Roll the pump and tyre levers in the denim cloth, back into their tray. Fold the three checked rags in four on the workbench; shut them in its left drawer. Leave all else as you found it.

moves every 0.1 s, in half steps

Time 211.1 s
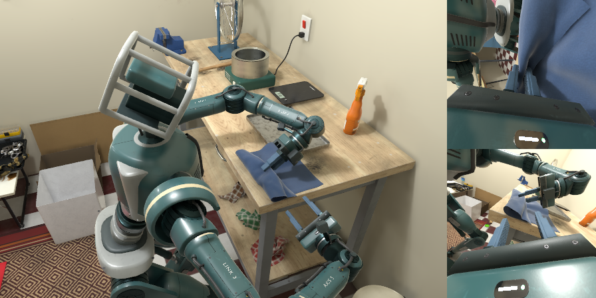C538 R550686419459500591575443534055e517667322 L531687458426558467553581524012e508650515

R497502497 L499500499497500503500
L500500500499500501497
hold
hold
R500500500
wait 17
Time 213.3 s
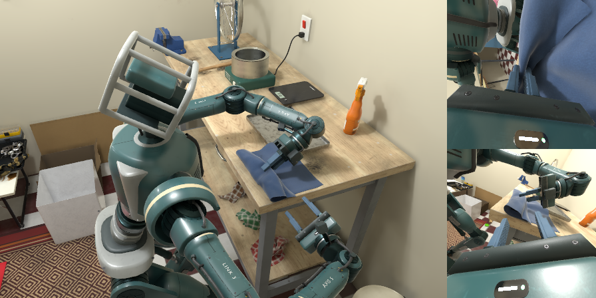C538 R549686419459500591574442534055e517667321 L531686458425557466552582524011e508651515

R501500499500500503500 L500502500502500496500
R503500497497500506500 L499502499504500493500
R504500496496500510500 L500502497506502486500
R507498496494502514500 L501502499510502479500
R509498495493500515500 L501500499512500475500
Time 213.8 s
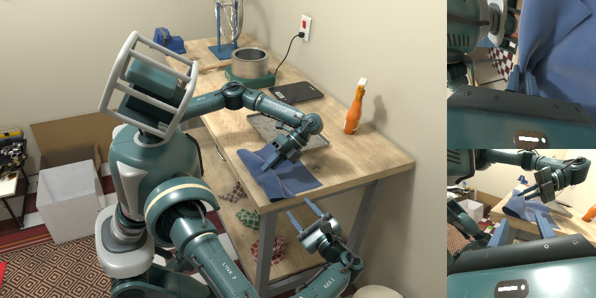C538 R551686418459500591579451535055e517667321 L531686457432567471561574528011e507647516

R510498493491500517500 L501500499513500473500
R510498493493500518500 L501500499515502472500
R511498492493500518500 L501500499515502472500
R511498495491500520500 L503500497513502471500
R513500496491500520500 L503498497513500471500e484458504
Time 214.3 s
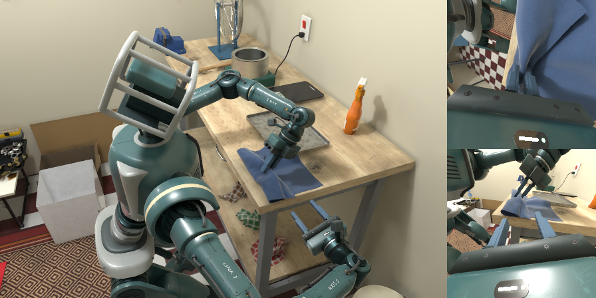C538 R554685416459500591587469539055e518667322 L531687457453586482579550536011e503638519

R517500498492500521500e508498506 L503498494512500472500
R524498499490500524500e517494512 L504498493512500472500
R530496502488500525500 L504498490512500472500
R534498506488500528500 L505498487512500472500
R535500508488500528500 L506500486511500471500
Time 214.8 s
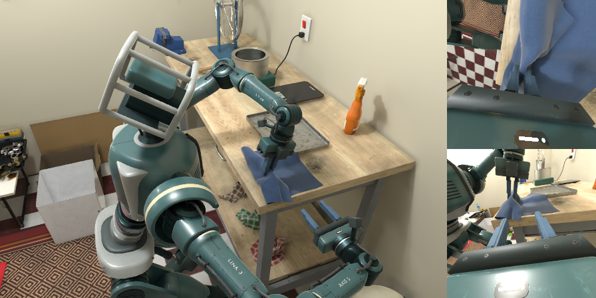C538 R561685417459500591591495541055e523667326 L532686454478597493589523540011e499627518

R537500506487500527500 L507500487509500472500
R534498506488502525500 L506498489509500475500
R528498506491502522500 L504498490509500478500
R520500503493500515500 L503500492506500483500
R513500502496500510500 L503500494502500490500
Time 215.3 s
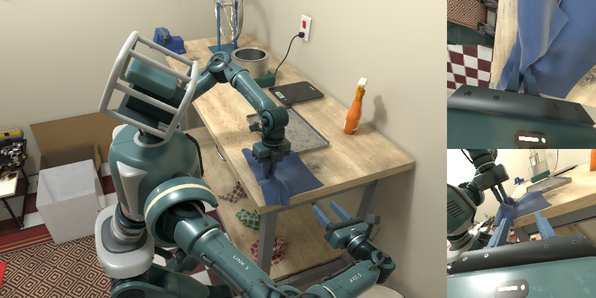C538 R569685418459500591590517540055e528668331 L534686451499600500591501541011e496620516

L500500497502500496500
R501500501 L500500500
hold
hold
hold
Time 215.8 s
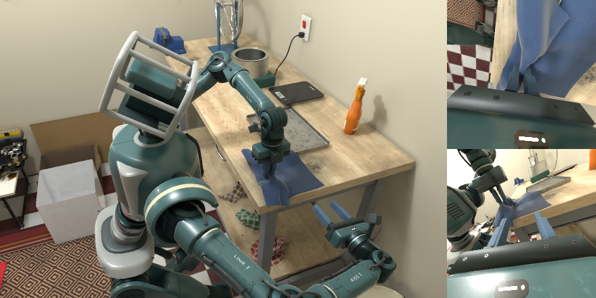C538 R569685418459500591590518540055e528668331 L534686451500600500591500541011e496620515

hold
hold
hold
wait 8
L500500503
L500498506
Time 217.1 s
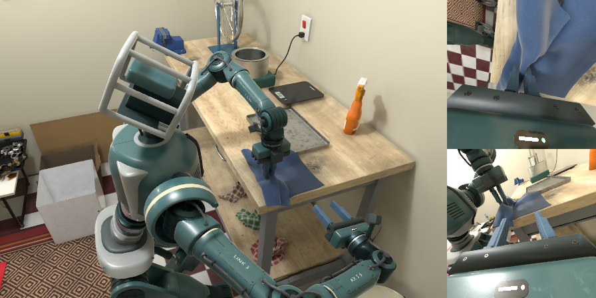C538 R569685418460500591590518540055e528668331 L534686452500600500591500541011e496620516

L500498508
L497498511
L497498514500498500500
L498498516
L500500517
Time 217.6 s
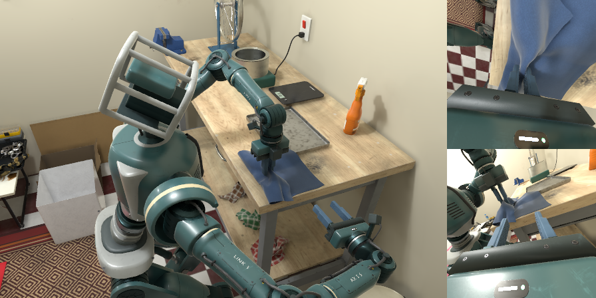C538 R569685418460500591590518540055e528668331 L533685455500600500591500542011e495620519

L498500518500498500500
L500500517
L501500516e491496511
L502502517500498500500e491496511
L502502517
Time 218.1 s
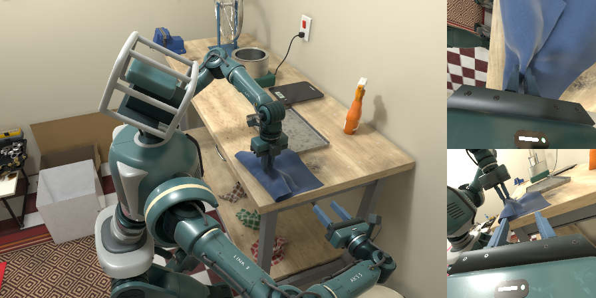C538 R569685418460500591590518540055e528668331 L533686459500600500590500543011e493619522

L502502517
L503504514
L503502511500498500500
hold
L501500501
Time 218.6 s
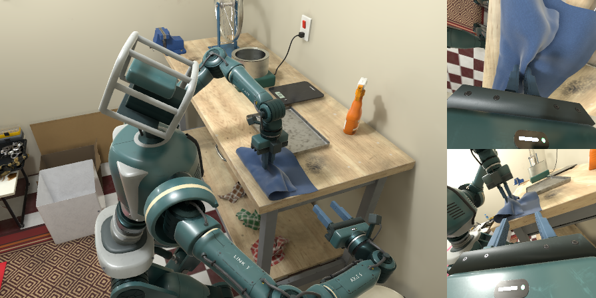C538 R569685418460500591590518540055e528668331 L534686463500600500590500544011e492620525

hold
hold
hold
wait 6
L500500500500500500524
hold
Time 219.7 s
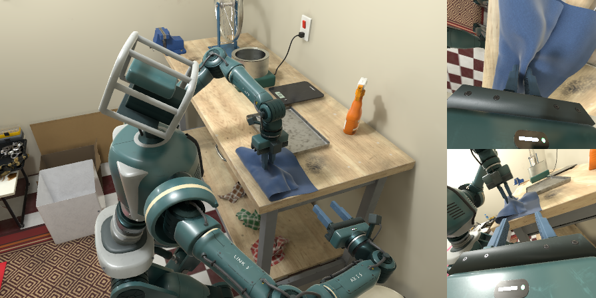C538 R569685418460500591590518540055e528668331 L534686463500600500590500544018e492620524

hold
hold
hold
hold
hold
hold
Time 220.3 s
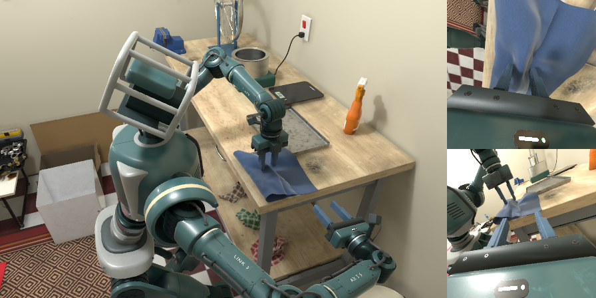C538 R569685418460500591590518540055e528668331 L534686463500600500590500544035e492620524

L500496500500502500540
L500490500500504500540
L500480500500506500540
L503474500500510500535
L507472499499514501500
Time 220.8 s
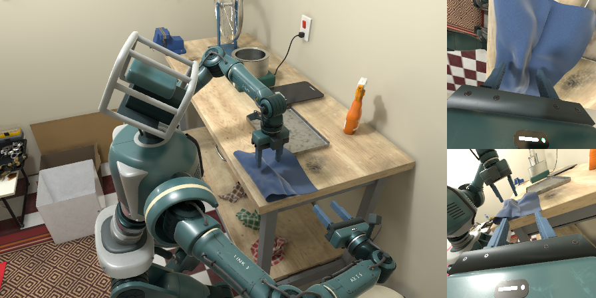C538 R569685418460500591590518540055e528668331 L535681463500600500592500538067e492619524

L510472499499516501500
L511482500500522500500
L510492499500530500500
L513496499500534500500
L516496499500534500500
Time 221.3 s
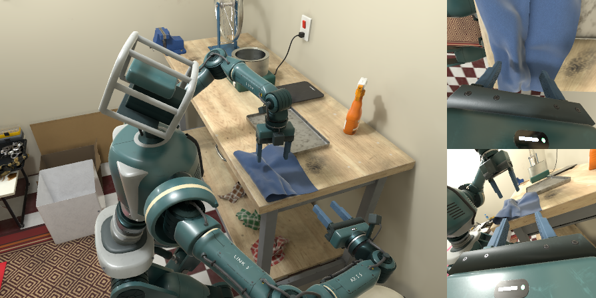C538 R569685418460500591590518540055e528668331 L537678463500600499599501516080e493620524

L516498499500532500500
L514500497500532500500
L514500497500532500500
L517500498501534499500e507506490
L518500499500534500500e506504492
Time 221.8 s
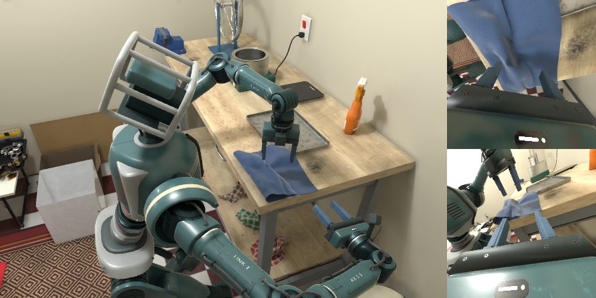C538 R569685418460500591590518540055e528669331 L542677462500600500598500481080e496623522

L518500499500532500500
L516500499499532499500
L514500497499532499500
L516502499500532500500
L518502499500534500500
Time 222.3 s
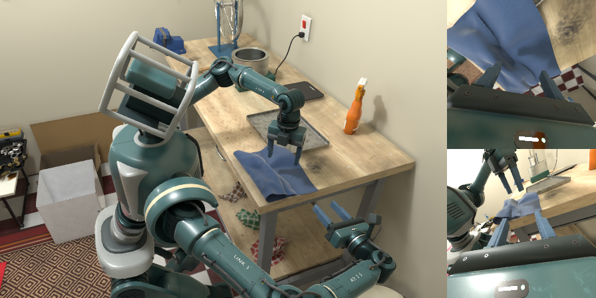C538 R569685418460500591590518540055e528668331 L546678462499600500589500454080e498626520

L517500498500534500500
L517500498500534500500
L517500498500532500500
L516500499500532500500
L516500499500532500500
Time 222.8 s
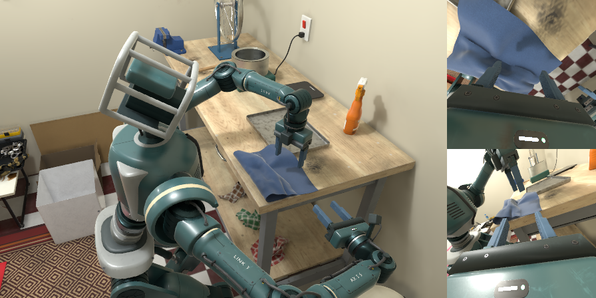C538 R569685418460500591590518540055e528668331 L551677461499600500570500428080e501629517

L518500499499532499500
L517500498499534499500
L516500499501532499500
L516500499501530499500
L514500497500528500500
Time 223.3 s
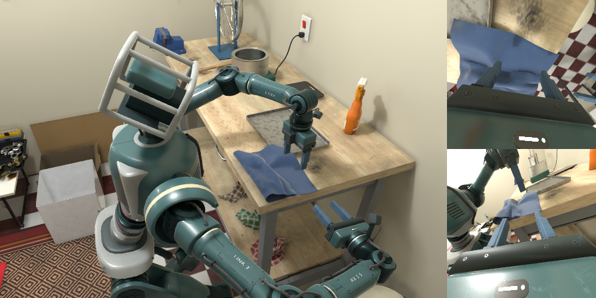C538 R569685418460500591590518540055e528668331 L556677461500600500544500410080e503632514

L510500499500520500500
L507500499500512500500
hold
hold
hold
R503500500499500501481 L501504501
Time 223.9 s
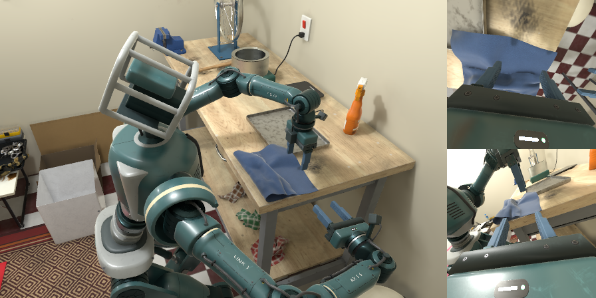C538 R570685418460500591590518540055e528668331 L557678460500600500535500406080e504632512

R508500500497500506500 L503510500
R516502502495500513500 L504520499
R520502503493502518500 L506528497
R525502503490502521500 L509534497
R528504503488502525500 L510536499
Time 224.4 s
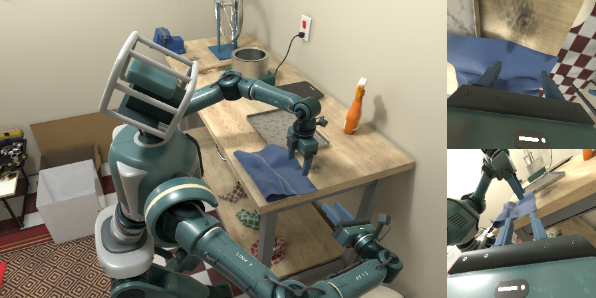C538 R574685419460500592587531538036e531669334 L559683460499600500535500406080e505635512

R530504505490502527500 L510538499
R530504505488504525500 L510538499
R525504506490504524500 L507530499
R523506506491504522500 L503520500
R520508506491502522500 L501514499
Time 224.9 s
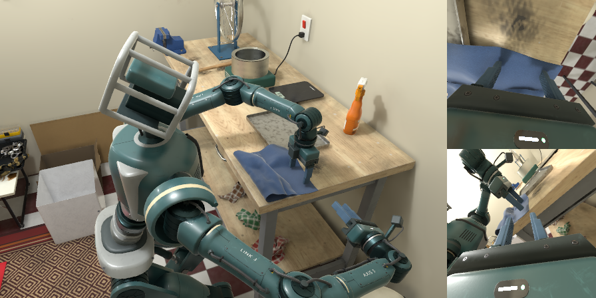C538 R582687420463500593577557530036e535669339 L561692460500600500535500406080e506640512

R520508506491502522500e510494516 L500512500
R518506507492504521500 L500510500
R514506506494504517500 L500508500499500499500
R510504504496502510500 L499506499
R507504502497500506500 L500506500
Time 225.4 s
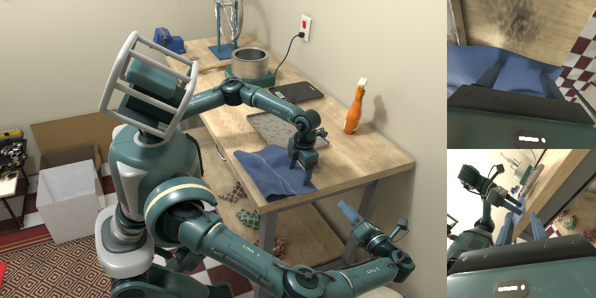C538 R586688422465500594567570525036e538669343 L561694460500600500535500406080e506641512

L500508500
hold
R501500501
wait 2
L501508499
L504508499
L508508500
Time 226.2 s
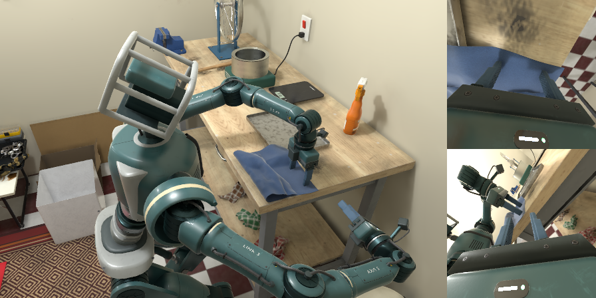C538 R586688422465500594567570525036e538669343 L561694460500600500535500406080e507641512

L511508500
L516508502
L517508500
L520508500
L520508500
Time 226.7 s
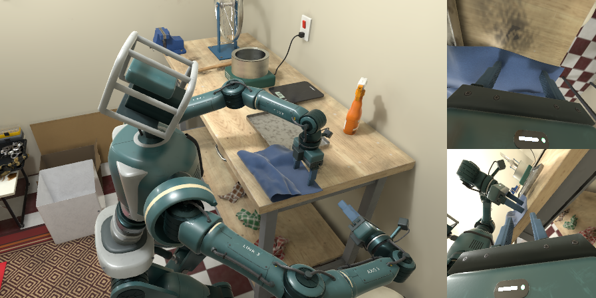C538 R586688422465500594567570525036e538669343 L565694460500600500535500406080e508642509

L517508500
L517508500
L518508502
L518508502
L518508502
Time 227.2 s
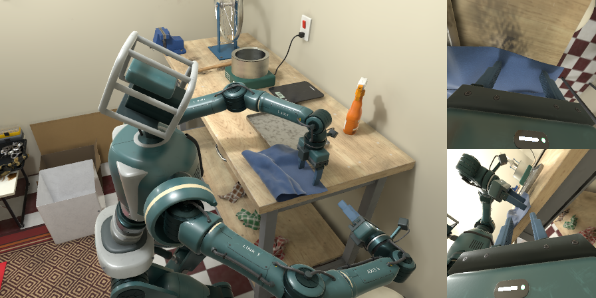C538 R586688422465500594567570525036e538669343 L569694460500600500535500406080e509643505

L517508500
L518508499
L518508502
L517508500
L516508502
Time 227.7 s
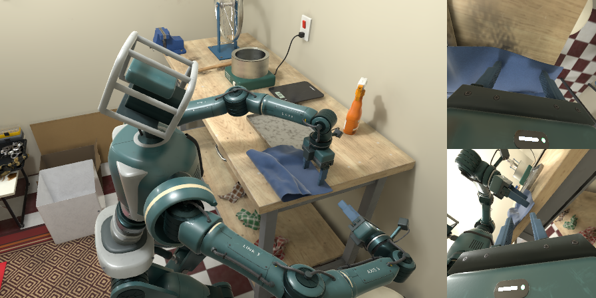C538 R586688422465500594567570525036e538669343 L573694460500600500535500406080e509644500

L513508502
L508508500
L506508500
hold
hold
hold
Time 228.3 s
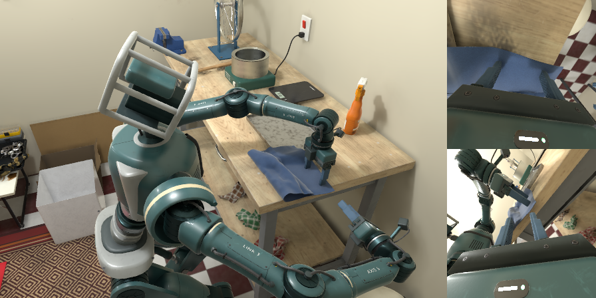C538 R586688422465500594567570525036e538669343 L574694460500600500535500406080e510645498

hold
R501502501498502504500 L503502500500500500490
R503504503497502508500 L503496500500500500490
R503506506495500513500 L500482500500502500490
R503506509493500518500 L497466500499502499474
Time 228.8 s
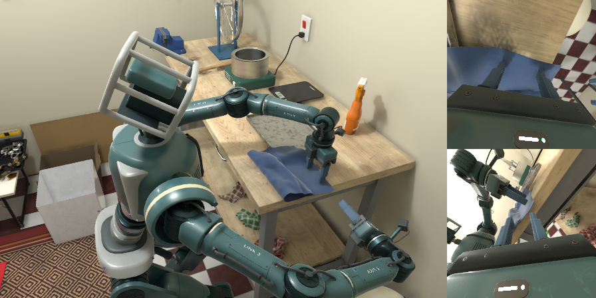C538 R587689423466500594563574523036e538669343 L575692460500600500534500406066e510644497

R503508511492500524500 L496460501
R505508511491500525500 L496460504500498500500
R505508511491500522500 L496466510501490501500
R503506509494500517500 L494476514500482500500
R501506507497500514500 L493484518500474500500
